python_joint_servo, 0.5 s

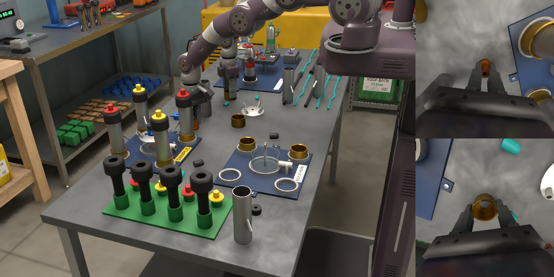R joints 2 72 25 52 0 30 -42, 534 -203 28, 0 0 -100, -65 76 0, 52. L joints -12 82 25 25 0 46 -22, 572 84 27, 1 0 -100, 55 83 0, 18. Torso joints 868. Base. Camera 5 1271 681, 35 -80 -48, -93 -37 -6
right.servo_j([0.029, 1.249, 0.444, 0.916, -0.004, 0.530, -0.740])
right.gripper.move(0.052)
left.servo_j([-0.204, 1.438, 0.445, 0.442, -0.003, 0.807, -0.382])
left.gripper.move(0.018)
torso.move(0.868)
base.move(0.000, 0.000, 0.000)

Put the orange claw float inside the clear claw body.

right.servo_j([0.028, 1.247, 0.447, 0.919, -0.006, 0.526, -0.737])
right.gripper.move(0.046)
left.servo_j([-0.204, 1.348, 0.491, 0.488, -0.003, 0.804, -0.381])
left.gripper.move(0.013)
